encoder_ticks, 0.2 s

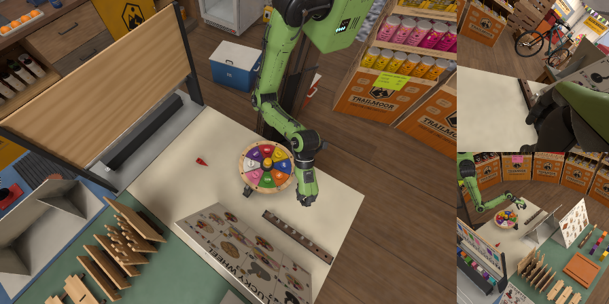R joints 2 13 112 -72 11, 502 -248 92, 8 -11 -99, 99 -13 10, 30, tips 15 24 124, 24 69 125, 6 70 125, -10 40 65. Torso joints 829. Base. Camera 630 -526 849, -46 9 -89, 31 95 -6
2066,2192,3325,1223,2169,30,15,24,124,24,69,125,6,70,125,-10,40,65,829,0,0,2048

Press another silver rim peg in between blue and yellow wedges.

2163,2186,3186,1265,2156,30,15,24,125,24,69,125,6,70,125,-10,40,66,829,0,0,2048
